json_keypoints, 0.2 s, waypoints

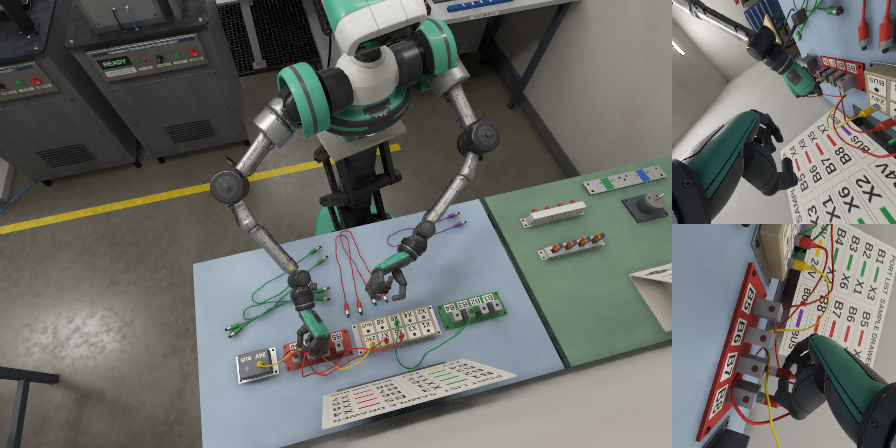R 563 -475 924, 55 -69 -46, 80 60 6, 3, tips 17 34 106, 18 58 109, 7 45 62, -10 43 56, -22 42 51. L 560 -228 1077, 87 -47 -17, 47 88 1, 15, tips 17 -26 106, 18 -67 107, 6 -43 74, -10 -40 66, -21 -39 60. Base. Camera 751 -441 2021, -43 19 -88, 44 90 -3
{"right": {"points": [496.0, -391.9, 979.7, 553.5, -481.6, 923.5, 571.5, -468.2, 924.9], "thumb": [16.6, 33.9, 105.9], "index": [18.2, 57.9, 109.0], "middle": [6.6, 44.9, 62.5], "ring": [-9.9, 43.0, 55.6], "little": [-22.1, 41.9, 50.9]}, "left": {"points": [456.1, -171.8, 1097.4, 568.5, -212.4, 1077.4, 552.2, -242.8, 1077.1], "thumb": [17.5, -25.9, 106.5], "index": [17.5, -67.4, 107.3], "middle": [6.2, -43.4, 74.4], "ring": [-9.7, -40.3, 66.4], "little": [-21.2, -39.0, 59.7]}, "base": [0.0, 0.0, 0.000]}

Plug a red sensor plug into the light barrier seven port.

{"right": {"points": [495.3, -392.5, 975.7, 553.6, -481.5, 919.4, 569.6, -469.5, 920.6], "thumb": [18.6, 42.9, 101.9], "index": [20.2, 45.9, 102.0], "middle": [6.6, 44.7, 62.7], "ring": [-10.0, 42.7, 55.8], "little": [-21.8, 42.0, 51.1]}, "left": {"points": [456.7, -172.5, 1097.0, 569.2, -212.9, 1076.9, 552.7, -243.6, 1076.6], "index": [17.2, -68.2, 107.4], "middle": [6.1, -43.4, 74.9], "ring": [-9.7, -40.4, 66.5], "little": [-21.0, -39.2, 60.0]}, "base": [0.0, -0.1, 0.000]}
